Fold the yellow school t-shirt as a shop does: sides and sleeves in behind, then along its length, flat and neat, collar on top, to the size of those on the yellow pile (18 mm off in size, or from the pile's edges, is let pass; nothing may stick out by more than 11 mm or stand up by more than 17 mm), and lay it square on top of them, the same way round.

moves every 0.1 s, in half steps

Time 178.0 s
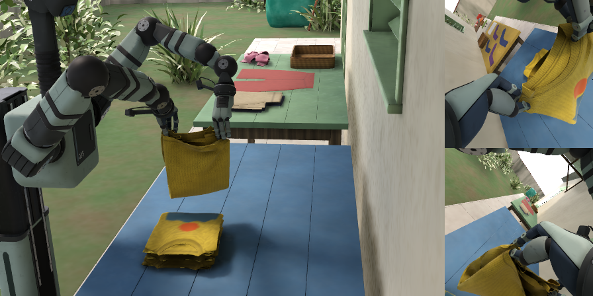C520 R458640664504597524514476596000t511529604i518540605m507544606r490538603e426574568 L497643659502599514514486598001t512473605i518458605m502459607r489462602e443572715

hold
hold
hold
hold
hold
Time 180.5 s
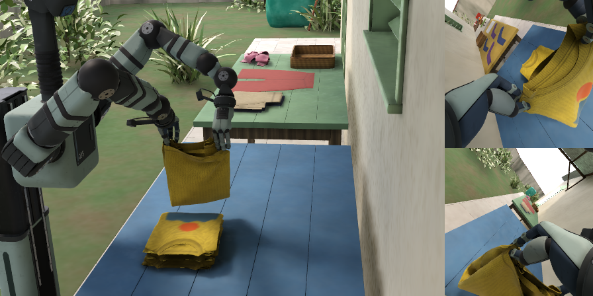C520 R458649667504597524515476596000t511529604i518540605m507544606r490538603e431577573 L497651659502599514514486598001t512473605i518458605m502459607r489462602e446575714

R498518499 L497518497
R496516499 L497516497
R495514494 L496514492502500501500
R495512488 L495514488
R495508475 L496510480503500499500
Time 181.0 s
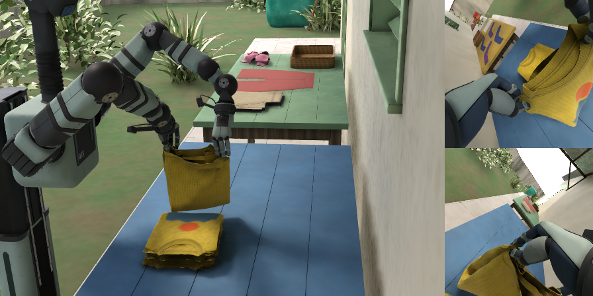C520 R458653667504597524515476596000t511529604i518540605m507544606r490538603e433579573 L497656658502599516515484598001t512473605i518458605m502459607r489462602e448576712

R492508464 L493508470503500499500
R490506457 L491508463503500499500
R491506455 L490508459503500499500
R492506458 L492508460504500499500
R492508460 L493508462
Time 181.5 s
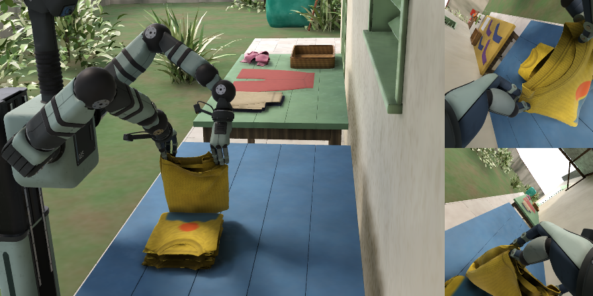C520 R456656656504597524515476596000t511529604i518540605m507544606r490538603e430580564 L495659649503598519515481597001t512473605i518458605m502459607r489462602e450577706

R493510462 L492508464503500499500
R493510462502500501500 L492508464503500499500
R493510462 L492510464503500499500
R493510462 L492510466503500499500
R491510463502500501500 L492512466503500499500
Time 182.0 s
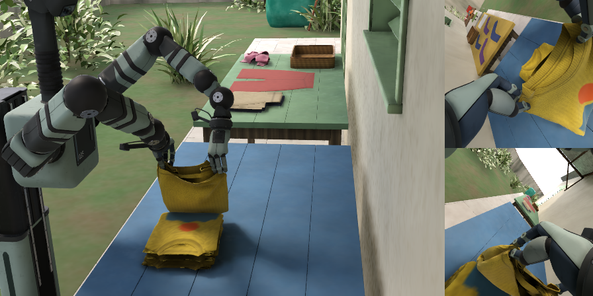C520 R455659646504597525515475596000t511529604i518540605m507544606r490538603e426583555 L494662639503598521515478596001t512473605i518458605m502459607r489462602e451578698

R492510466e487520462 L493512468503500499500
R492514466503500499500 L493514468
R494516467 L493516468503500499500
R493518468 L494518471503500499500
R493520470 L494518473503500499500
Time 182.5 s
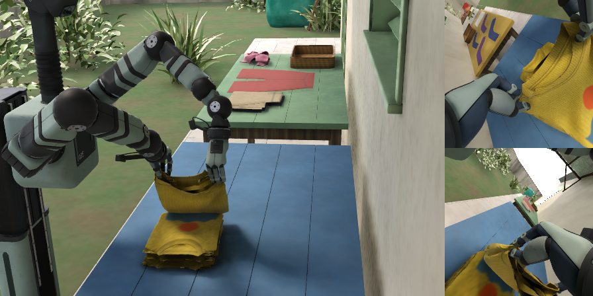C520 R454663637504596526515473595000t511529604i518540605m507544606r490538603e423587547 L493666631504597524515476596001t512473605i518458605m502459607r489462602e453581690

R493522470500500500500 L494520473502500501500
R494522471 L496520474502500501500
R494520473502500501500 L495520475503500499500
R493520475 L495520477503500499500
R493520477 L492518479
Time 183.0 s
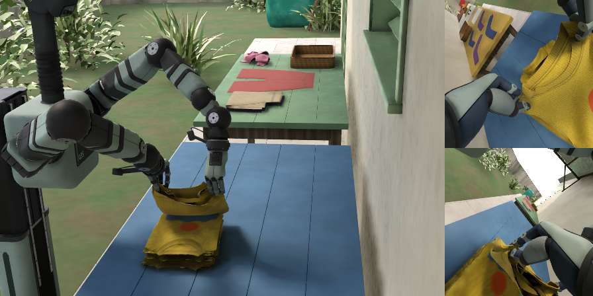C520 R453669629504596527515472595000t511529604i518540605m507544606r490538603e420592541 L492672623504596526515474595001t512473605i518458605m502459607r489462602e455585683

R494520479 L494518479
R494520479501500498500 L496516480503500499500
R496518480 L495516482
R495518482 L495516482
R495516484 L495516484
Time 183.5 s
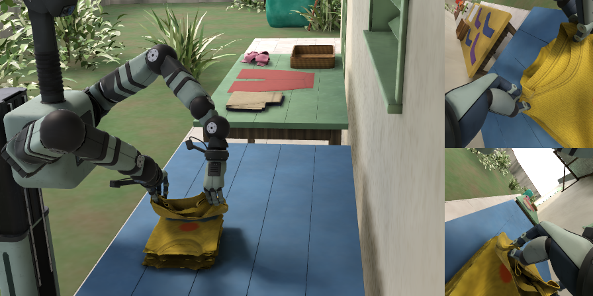C520 R452674623505596528515472595000t511529604i518540605m507544606r490538603e417596537 L491677618504596528515472595001t512473605i518458605m502459607r489462602e455588677

R495516484500500500500 L494514486
R496514486 L495514488
R496514486 L495514488503500499500
R495514488 L497512489
R497512489502500501500 L497510491
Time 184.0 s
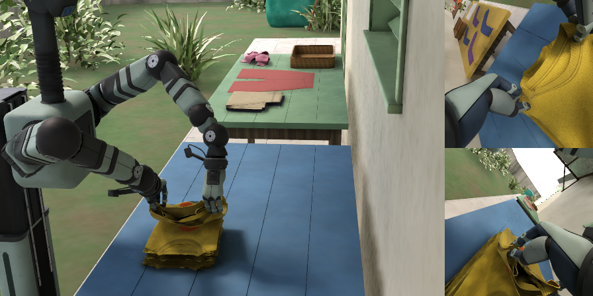C520 R451678619505596528515471595000t511529604i518540605m507544606r490538603e416599534 L490681614505596528515471595001t512473605i518458605m502459607r489462602e456591673

R497510491 L496510492
R496510492 L497508495500500500500
R497508495 L497506495
R499504497
hold
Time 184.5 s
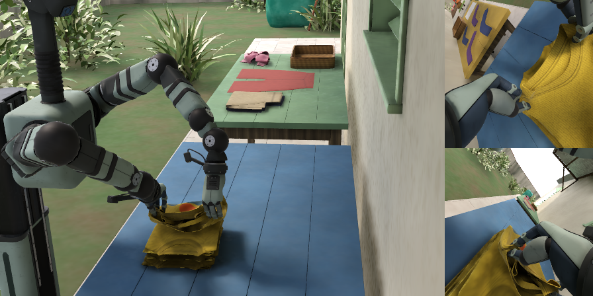C520 R451681617504596529515470594000t511529604i518540605m507544606r490538603e415600533 L490683612505596529515471595001t512473605i518458605m502459607r489462602e456593671

L497500501
hold
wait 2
L499498504
R497498503 L500498506
hold
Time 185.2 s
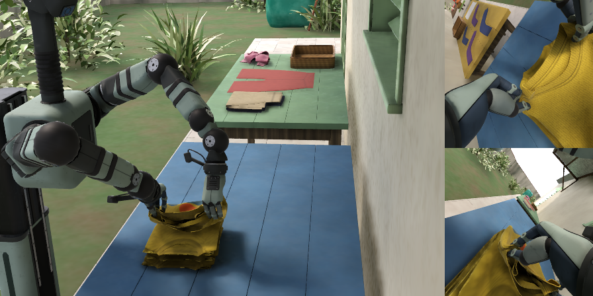C520 R450681617504596529515471594000t511529604i518540605m507544606r490538603e415600533 L490683612505596529515471595001t512473605i518458605m502459607r489462602e456593671

hold
hold
R498500499 L496500499
R497502495 L497502495
R496504492 L496502492
R497504491 L496502492502500501500
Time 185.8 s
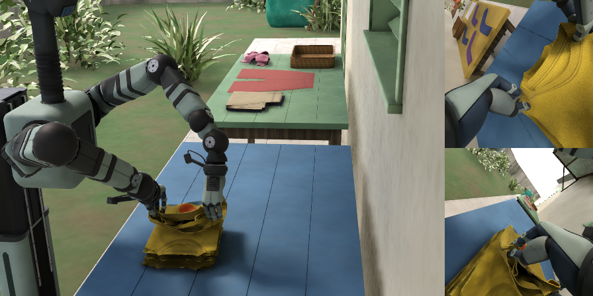C520 R450682616504596529515471594000t511529604i518540605m507544606r490538603e414601532 L490684611505596529515471595001t512473605i518458605m502459607r489462602e456594670

R497506491 L497504491
R495506488 L497506489
R495508488 L495508488
R496508486 L495508488501500498500
R496510486503500499500 L495508488
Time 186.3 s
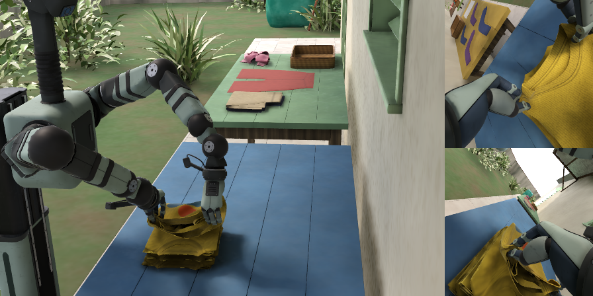C520 R450684612504596529515471594000t511529604i518540605m507544606r490538603e412602530 L489686607504595530515470594001t512473605i518458605m502459607r489462602e456596667

R496510486 L498510487
R496512486 L498512487
R496512486 L497512489
R498514487 L497512489502500501500
R497514489500500500500 L497512491
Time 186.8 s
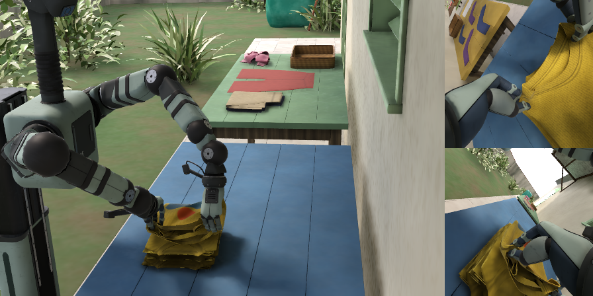C520 R449687608505595530515469594000t511529604i518540605m507544606r490538603e410605528 L489689603504595531515469594001t512473605i518458605m502459607r489462602e455600663

R497514489 L495512490501500498500
R497514491 L495514490
R497514491502500501500 L497514491
R496514492 L498514493500500500500
R498514493 L498514493502500501500
